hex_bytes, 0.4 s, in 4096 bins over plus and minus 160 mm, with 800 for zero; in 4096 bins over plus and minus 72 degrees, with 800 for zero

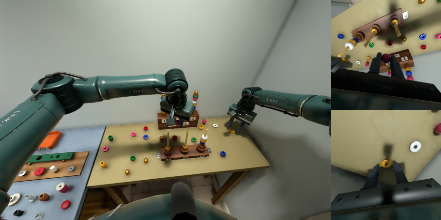R 368 507 448, -1 100 0, -69 0 72, 38. L 50 379 361, 10 98 18, -88 0 48, 24. Base. Camera 1328, 0 65 76, 100 0 0

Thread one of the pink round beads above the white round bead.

7FD7FF8038048057FFA6C6DA3E96D082F8038D9D4C800800800
